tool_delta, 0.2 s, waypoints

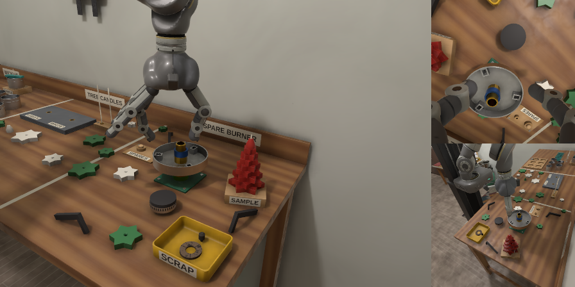R -84 278 630, 0 100 0, -99 0 -11, 73, tips 0 -49 176, 30 124 157, 0 47 178, -30 124 158. Camera 1239, 2 43 90, 100 -5 0

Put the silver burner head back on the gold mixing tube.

R544514534498500499501t500499499i500500499m500500500r500501499
